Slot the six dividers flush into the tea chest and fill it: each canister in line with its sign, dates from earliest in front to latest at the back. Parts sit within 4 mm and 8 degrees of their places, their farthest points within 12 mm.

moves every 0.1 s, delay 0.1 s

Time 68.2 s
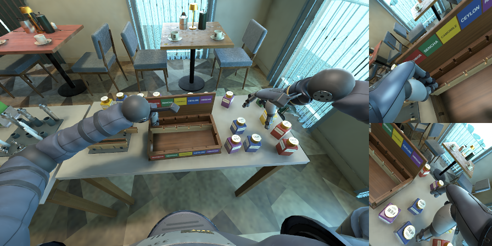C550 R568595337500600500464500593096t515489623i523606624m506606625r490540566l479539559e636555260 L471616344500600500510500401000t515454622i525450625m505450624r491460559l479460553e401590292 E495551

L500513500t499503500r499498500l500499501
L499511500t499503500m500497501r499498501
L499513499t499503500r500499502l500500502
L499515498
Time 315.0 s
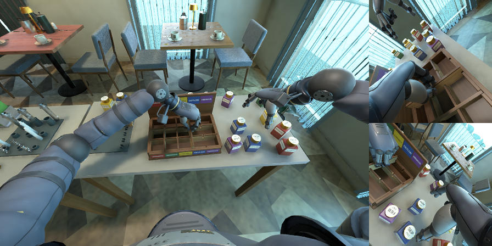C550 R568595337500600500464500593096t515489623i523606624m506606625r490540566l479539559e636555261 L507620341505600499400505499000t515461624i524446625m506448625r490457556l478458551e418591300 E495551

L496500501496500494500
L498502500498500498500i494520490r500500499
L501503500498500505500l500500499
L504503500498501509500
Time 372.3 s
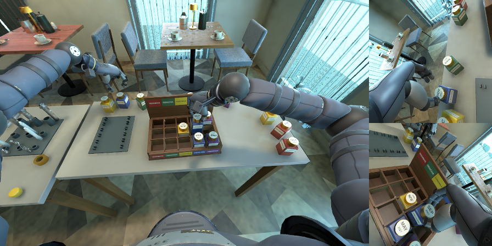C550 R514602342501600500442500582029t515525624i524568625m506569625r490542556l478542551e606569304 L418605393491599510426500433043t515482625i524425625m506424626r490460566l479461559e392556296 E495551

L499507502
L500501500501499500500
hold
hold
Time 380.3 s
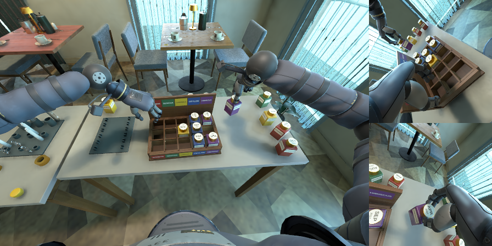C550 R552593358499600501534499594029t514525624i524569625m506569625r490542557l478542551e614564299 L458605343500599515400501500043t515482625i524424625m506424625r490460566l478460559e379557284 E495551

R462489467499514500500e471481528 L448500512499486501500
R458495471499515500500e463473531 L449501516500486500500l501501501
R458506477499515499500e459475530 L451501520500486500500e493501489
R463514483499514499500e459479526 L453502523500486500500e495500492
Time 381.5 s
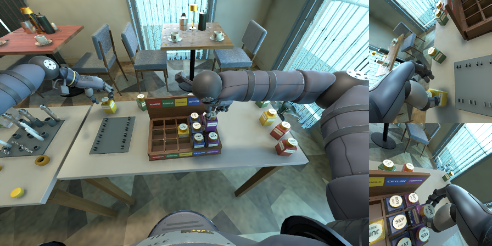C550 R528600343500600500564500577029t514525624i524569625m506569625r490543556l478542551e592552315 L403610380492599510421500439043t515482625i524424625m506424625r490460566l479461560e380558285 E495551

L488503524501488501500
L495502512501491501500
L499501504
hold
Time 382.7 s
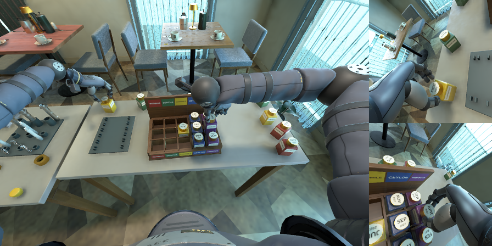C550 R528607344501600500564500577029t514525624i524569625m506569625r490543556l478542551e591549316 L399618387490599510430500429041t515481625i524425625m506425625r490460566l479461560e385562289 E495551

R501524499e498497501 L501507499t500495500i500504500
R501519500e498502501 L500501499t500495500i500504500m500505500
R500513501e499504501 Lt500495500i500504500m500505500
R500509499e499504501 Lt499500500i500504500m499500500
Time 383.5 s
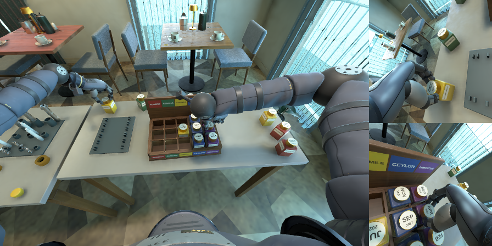C550 R528616343501600500564500576031t514523625i524569626m507570626r490543556l478542551e589549317 L399619387490599510430500429030t515475624i524430625m506430625r490460565l479461559e385562289 E495551

R500480500t500497500i500504500m500503500 L500498500r500500497
R501468503500498500500e503471496 L500490500t501489498r500500497l501499497
R501459507500497500500t501497500i500503500m500503500r500500503l500498503e504464494 L501483498500501500500
R501455515500496500500t501497500i500503500m500503500r500499504l500499503e504471493 L504483489500507500500r500500497l500500498
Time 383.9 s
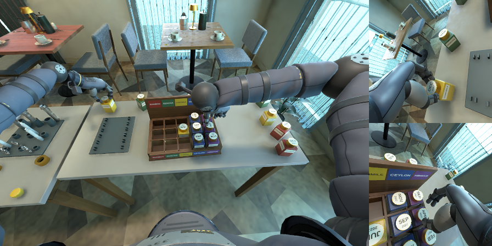C550 R528604345500600500563499578038t514520625i524573626m507573626r490543556l478542551e590539315 L399615387490599510429500429030t516475624i524430625m506430625r491460561l479460555e384560289 E495551

R501457525500495500500r500497505l501498505e506479493 L509487478500513500500r500500497l500500498
R502464535500494500500r500498505l501499503e502484495 L515487467500516500500
R502472542500494500500r500500504 L522485460500517500500
R502482547500493500500r500501503l500500502 L527485457500516500500t500489497i500505499r499499498l500499498
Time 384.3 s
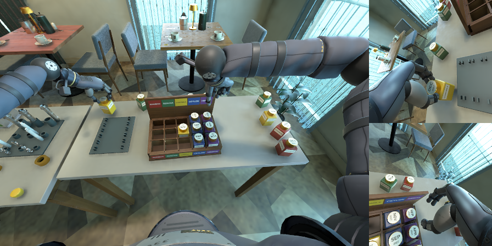C550 R529588359500600500556500583042t515518625i524575626m507575626r490541563l479540556e591532313 L406610374492599512416500446030t516475624i524430625m506430625r491460558l479460553e377558280 E495551

R503492550500493500500r500500502 L530485458499515499500
R503504551500493500500r500500502l500500502 L534486461499515499500e489492483
R502515550501493500500l500500502 L537486464499515500500
R502526545501493500500r500499501 L539486467499515500500r500498499l500499499
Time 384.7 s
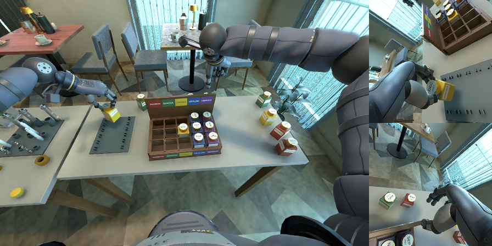C550 R530588381500600499547501588042t515518625i524575626m507575626r490541565l478540558e587534316 L420603357495599514406499467030t516475624i524430625m506430625r490459557l479459551e371555272 E495551

R502535538501494500500 L542486470499515499500
R501541527501495500500l501499501 L545486474499515499500
R501543518501496501500 L548486479500516500500
R501536509501497501500 L549488484500516500500
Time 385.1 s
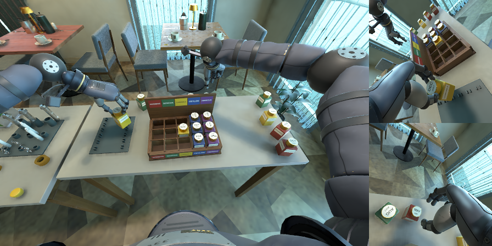C550 R531603394500600499540501592042t515518625i524575626m507575626r490540566l479539560e582544319 L439597345498599514401499489030t516475624i524430625m506430625r490458556l478458551e372554274 E495551

R501526503501498500500 L551488489499515499500e517495527
R500514500 L552489494499515499500e522493532
L552490498500515500500
L551492504500515500500
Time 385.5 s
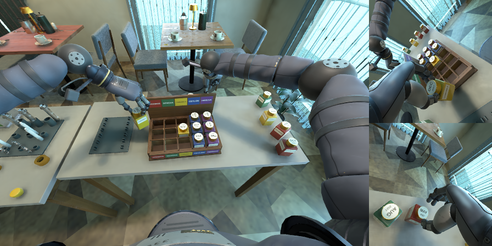C550 R531610395500600500538500593042t515518625i524575626m507575626r490540566l479539560e582547319 L461592342501599514401499512030t516475624i524430625m506430625r490458556l478458551e382552287 E495551

L551493508500515499500
L551496512500515499500e542498536
L550498516500516500500
L548502520501516500500
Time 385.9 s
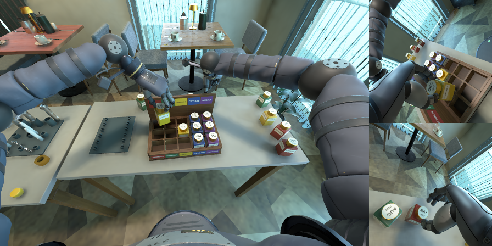C550 R531611395500600500538500593042t515518625i524575626m507575626r490540566l479539560e582547319 L484591347505599513406500535030t516475624i524430625m506430625r490458556l478458551e401552303 E495551

L543508521501516499500
L530516516500515500500
L517523510500512500500
L506524505501507500500e514509504
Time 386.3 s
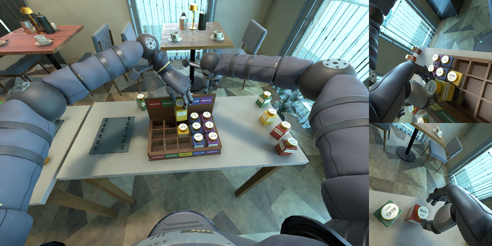C550 R531611395500600500538500593042t515518625i524575626m507575626r490540566l479539560e581547319 L498598354507599511417500555030t515475624i524430625m506430625r490458556l478458551e420557311 E495551

L500521501e502506500
L499512499e498504499
hold
hold
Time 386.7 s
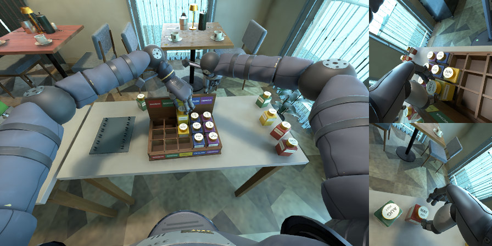C550 R531611395500600500538500593042t515518625i524575626m507575626r490540566l479539560e582547319 L498604354508599512418500557030t515475624i524430625m506430625r490458556l478458551e421559311 E495551

L500499500
R500501500 L500500500
R500507500 L498504501500501499500
R500514500 L498508502499502498500
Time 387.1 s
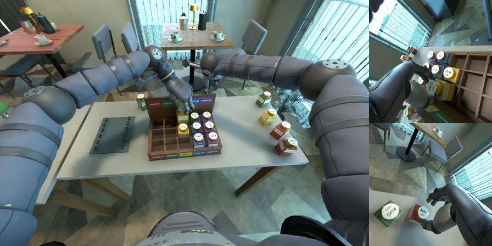C550 R531612395500600500538500593042t515518625i524575626m507575626r490540566l479539560e582548319 L498604355508599512418500557030t515475624i524430625m506430625r490458556l478458551e421559311 E495551

R500517500 L498511502
R500515500t500505500i500495500m499495500 L500514501
R500510500t500506500i500494500m499494500 L500518500
R500505500i500494500m500494500 L500520499
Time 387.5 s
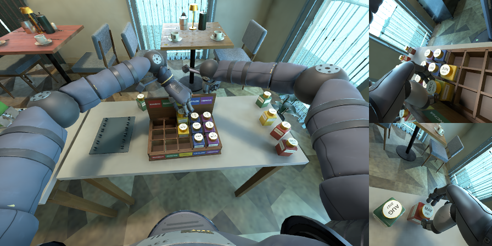C550 R531618395500600500538500593038t515520625i524573626m506573626r490540566l479539560e581550319 L498610355510599510419502558030t515475624i524430625m506430625r490458556l478458551e421562311 E495551

Rt500505500i500493500m500494500 L500517499
Rt500500499i500498500m500494500 L500512499
Rt500504499i499497499m500498499 L500506500
R500501499t501510498i499497499m500498498r500501498l500501498 L500503500t501492498i499504499m500505499
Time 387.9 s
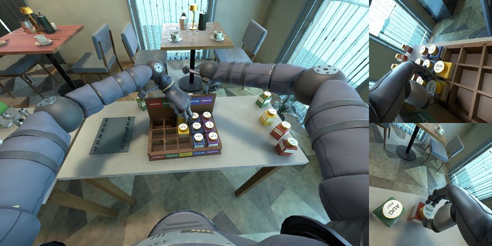C550 R531619395500600500538500593031t515521624i524568626m506567626r490540566l479539560e581551320 L498617355510599511419502558030t515475624i524430625m506430625r490458556l478458551e422566311 E495551

Rt501515497i499495499m500497498r500500497l500500497 Lt500497500i500501500m500502500
Rl501500497 L501498499t500501500i500499500m500499500
R500500500i499494498m500494498r500500497l501500497 L501490499t500502500i500498500m500498500
R500498500t501512498i499493498r500500497 L500480500t500502500i500497500m500497500
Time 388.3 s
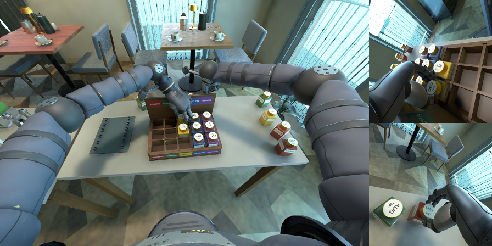C550 R531619395500600500538500593030t515524624i524568626m506568625r491540563l479539556e581551320 L498615355510599511419502558033t515477624i524429625m506429625r490458556l478458551e422566311 E495551

R500490500l500500498 L499472500500499500500i500498500e497483502
R499479500r499500497l500500498 L499467500500498500500t500504500i500497500m500497500r500502503l500501501e495479501
R496466499500498500500 L496462499499495501500t500504500r500502506l500502505
R492456498500497500500t501512497r500501497l500501498 L490458498499492501500t500504500m500498500r500502506l500501504
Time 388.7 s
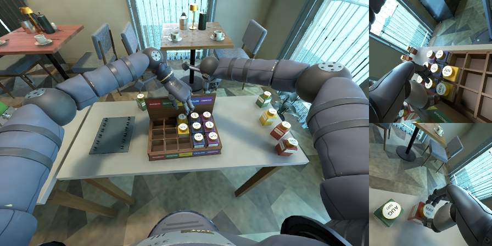C550 R530610395500600500537500593030t515524625i524568625m506568625r490540559l479539554e581547319 L497601355509599511417501555039t515480624i524426625m506426625r490459559l478460552e420557311 E495551

R485451496500497500500 L478457499499488501500r500500503l501501506
R477451494500496500500 L468461500498485501500r500500502
R470454491500495500500r499501499l500501499 L459470504498483501500r500500502l501501504e467482485
R466459488500495500500 L454481509498482501500r500500502l500500502e469487485
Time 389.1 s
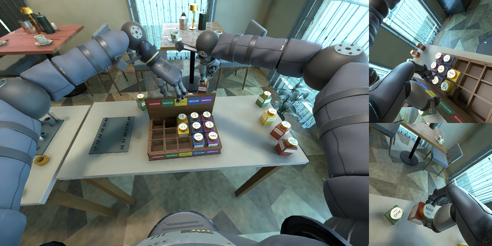C550 R521590393500600500531500595030t515524624i524568625m506568625r490541557l479541552e578538319 L484585356505599510407501536042t515482624i524425625m506425625r490460563l479461558e408550307 E495551

R463464485500496500500 L453493515497482501500r500500502e473495484
R462467481500496500500r500501499l500501499e477483500 L454501519497482501500r500500502e478500487
R461471477500495500500e479481499 L456508525498481500500e484502491
R460474473500494500500 L459514530498481500500
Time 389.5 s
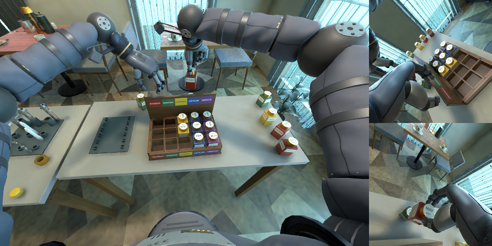C550 R505575385500600500525500597030t515524624i524568625m506568625r490542556l478542551e569529319 L464584364502600507400501509042t515482624i524425625m506425625r490460566l478461559e398548301 E495551

R460481469499494500500 L463521533497482501500
R461485466500495500500 L468524536498483501500
R464492462500495500500 L474528538498483500500
R467497459500494500500 L479530538498483500500
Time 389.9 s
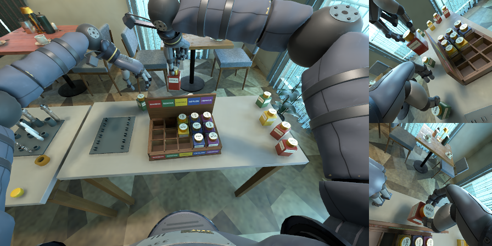C550 R489569372500600501518499598030t515524624i524568625m506568625r490542556l478542551e562525319 L451593377500600503401501485042t515482624i524425625m506425625r490460566l478461559e399552302 E495551

R470504456499494500500 L484532535499483500500
R474510455499494500500 L489533531499484500500
R478519456500494500500 L495528521499488500500
R483528459500495500500 L499520511500492501500e508506502
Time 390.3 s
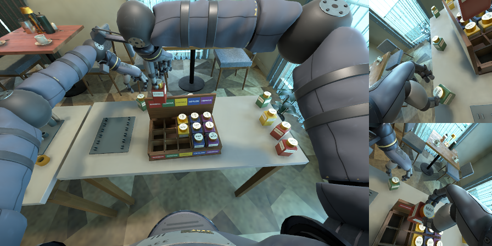C550 R475573351500600501507499600030t515524624i524568625m506568625r490542556l478542551e554523318 L444608392501600500408500460042t515482624i524425625m506425625r490460566l478461559e411559308 E495551

R488537465499495500500 L501510504500496501500e502501499
R492543472499495500500 L501502501
R496547482500496500500
R499546492500497501500 L501500500501500500500
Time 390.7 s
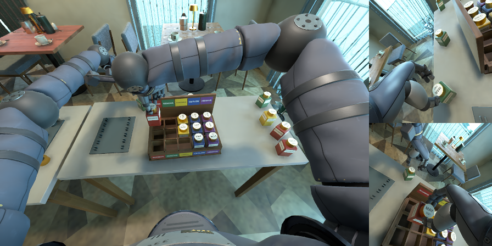C550 R471589339501600500501500600030t515524624i524568625m506568625r490542556l478542551e551528320 L444611393500600499410500456042t515482624i524425625m506425625r490460566l478461559e411559308 E495551

R500537497
R500525499
R500512499
R500503500
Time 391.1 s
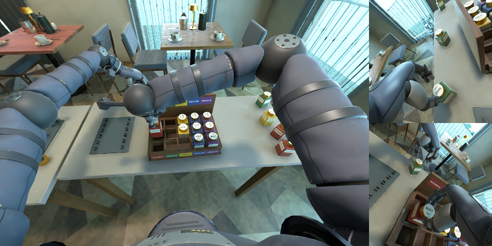C550 R471604338500600500499500600030t515524624i524568625m506568625r490542556l478542551e550537322 L444611393500600500410500456042t515482624i524425625m506425625r490460566l478461559e411559308 E495551

hold
hold
R501504500500501499500 L500502500500498500500
R501508500501502498500 L500505500500496500500
R500512500 L499510499500494500500
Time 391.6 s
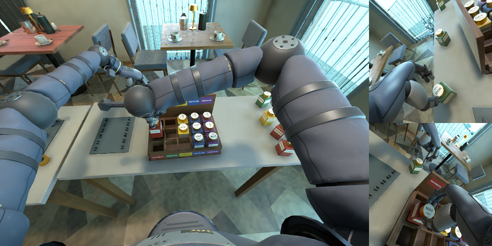C550 R471605338501600500500500600030t515524624i524568625m506568625r490542556l478542551e549538322 L444612393500600500411500455042t515482624i524425625m506425625r490460566l478461559e409560307 E495551

R500514500 L499513499500494500500
R501517500 L500514499500496500500
R501519500 L501512500t500496500i500504500m500505500
R500517500 L501508500t500495500i500505500
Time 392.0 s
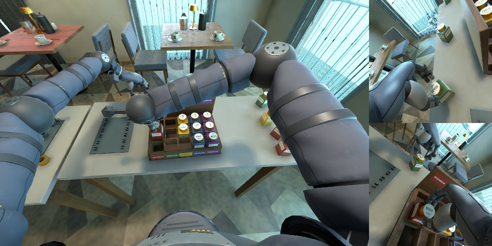C550 R472612338502600501501499600030t515524624i524568625m506568625r490542556l478542551e548542322 L444617393500600500414500448042t515482624i524425625m506425625r490460566l478461559e408563306 E495551

R500512500 L500505500t500495500m500505500
R500506499 Lt500495500i500505500m500505500
R500503499t501509498i500495499m500496499r500501500 Lt500496500i500505500m500505500
R500500499t500503500i500498500m500499500 Lt499501500m500500499
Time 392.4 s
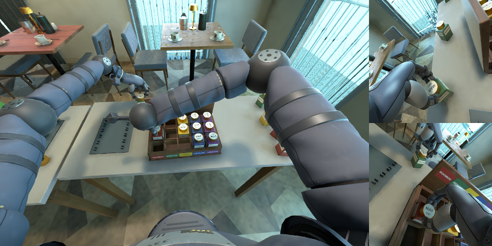C550 R472617338502600501501499600029t515524624i524568625m506568625r490542556l478542551e547544323 L444619393500600500414500448032t515477625i524431625m506430626r490460566l478461559e408563306 E495551

R500498498t500499500i500501500m500501500r500499500 Lt500496499i499501500m500502499
R500490498t500498500i499502500m500502500r500499500 Lt500490498i499501499m500504498r500500498l500500499
R500480499t500497500i500503500m500503500 Lt501488497i499502499m500505499r500500497l501500497
R503467503500500501500 Lt501491498m500504499
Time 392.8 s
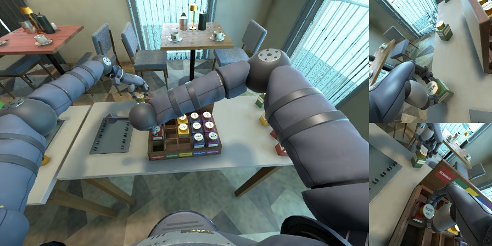C550 R471615337502600501501499600033t515522624i524570626m506570626r490542556l478542551e547543322 L444619393500600500414500448031t515477624i524432625m506431625r490460565l478461559e408563306 E495551

R506459508501499502500t500497500i500504500m500504500r500499502l500499501 L500498500i499504499m500505499r500500497
R512457517501499503500i500504500m500504500r500499506l501498505e526483497 L501491500r500500497l501500498
R518460525501498503500r500499505l500498504e531485496 L500483497500501500500t500491498l500500498
R523466532501498503500l501498504e534489496 L494481484500505500500r500500497l500500498
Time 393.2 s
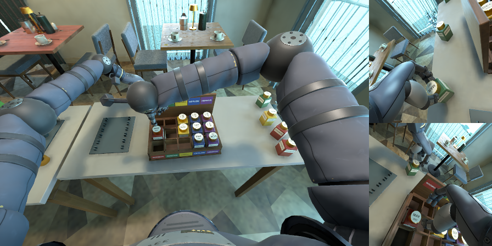C550 R475596343498600502500498600041t515519624i524574626m506575626r490540560l478540554e558532321 L444615393500600500414500449030t516476624i523431625m506431626r490460561l479461556e407561306 E495551

R526472537501499503500r500500502l501498503e533493496 L488481471500509500500t500490498i500505499m500506498l500500498
R527481540501499503500r500500502l501499503 L485484459499510500500t501489498r500499497l500499498
R528488542501498503500r500500502 L487484454499509500500t501488498m500507498l500499498e460493470
R530496543502498503500r500500502 L491484451500509500500i499505499l500499498e461490467
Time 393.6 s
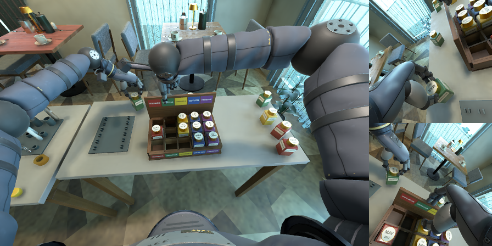C550 R485585357494600503498496600042t515519624i524575626m506575626r490540563l479538557e569530320 L439609382500600500409500458030t515476624i524432625m507431625r490460559l479460553e395559299 E495551

R531502544502499504500r500500502l500500501 L496483450500509499500r499499499
R531509543501499504500r500500502 L501483450499509499500l500499499
R529515541501499503500l500501501 L506482451499509500500
R526524538502499503500 L513484452499510500500r500499499
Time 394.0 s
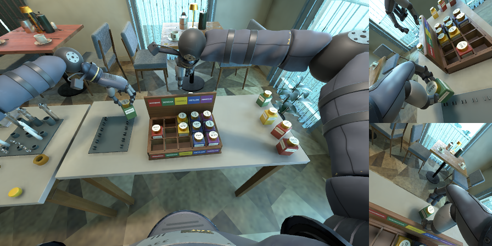C550 R498585376489599505496495600042t515519624i524575626m506575626r490540565l479538559e580535318 L437601361500600501405500470030t515476624i524432625m507431626r490459557l478459551e380555285 E495551

R523531534502499504500 L520484455499510500500e488493483
R519537527502499503500 L527484459499510500500e493492489
R513539518501499503500 L534485463499510499500e498493498
R507534509501499502500 L540488468499510499500
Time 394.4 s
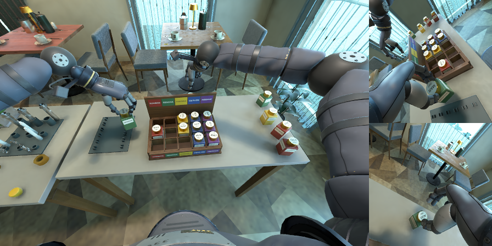C550 R509601392484599507494492600042t515519624i524575626m506575626r490540566l479539559e585547318 L447594339500600501401500486030t516476624i524432625m507431626r490458556l478458551e374552277 E495551

R503525504 L543490473499509500500
R501513501 L546492478499509500500
L549495483500509500500
L551500488500509500500e527496531
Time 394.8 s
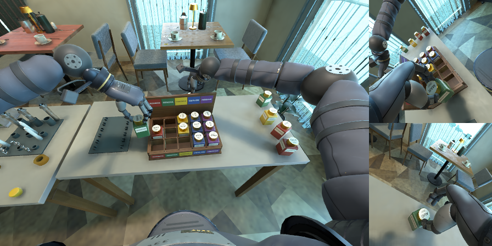C550 R510609394483598507493492599042t515519624i524575626m506575626r490540566l479539559e585550318 L466590328500600500400500500030t516476624i524432625m507431626r490458556l478458551e381551286 E495551

L549505492500510499500e530498531
L539516496500509499500e526506525
L527525499500507499500e521511518
L513527500500505500500
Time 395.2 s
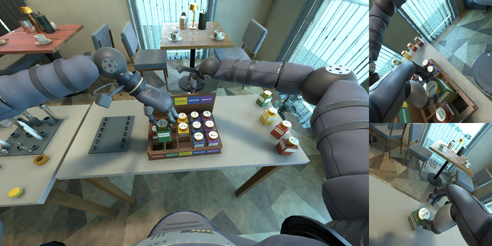C550 R510609394483598507493492599042t515519624i524575626m506575626r490540566l479539559e584550318 L483593325500600500401500513029t516476624i524432625m507431626r490458556l478458551e390551295 E495551

L503521500
L499512500
hold
hold
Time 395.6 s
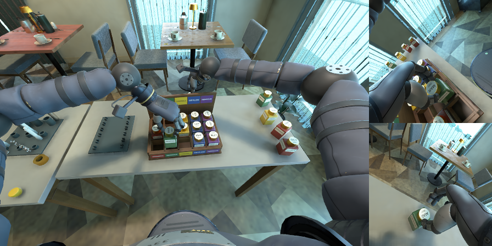C550 R510609394483598507493492599042t515519624i524575626m506575626r490540566l479539559e585550318 L487602325500600500401500517030t516476624i524432625m507431626r490458556l478458551e393555298 E495551

hold
R500508500500500501500 L500502500502499499500
R500515499 L499506500504499498500
R501518499 L499510499503499499500
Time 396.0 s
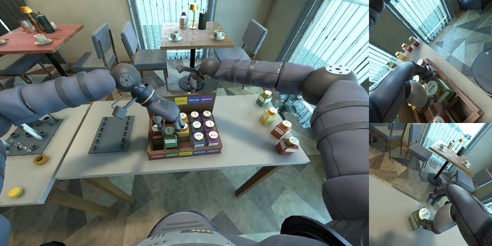C550 R510611394482598507493492599042t515519624i524575626m506575626r490540566l479539559e585552318 L487603325501600502401500516030t516476624i524432625m507431626r490458556l478458551e392556297 E495551

R500515500t500504500i500495500m500495500 L500514499
R500511500t500505500i500494500m500494500 L500519500
R500505500t500505500i500494500m500494500 L500522500
Rt500504500i500494500m500494500 L500518500
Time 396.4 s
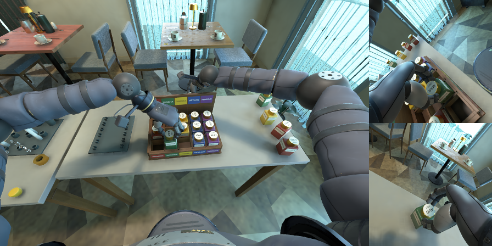C550 R510617393482598507493492599035t515521624i524571626m506572626r490540566l479539559e584554318 L487609325501600504401500515030t516476624i524432625m507431626r490458556l478458551e392559296 E495551

Rt500499500i500494500m500499500 L500513500
Rt500503499i500498499m500498499 L500507500
Rt501508498i499497498m500497498r500500499l500500499 L500503500t500491498i500504499m499505498r500499500
Rt501513497i499497498m500495498r500500497l500500497 Lt500497500i500501500m500502500
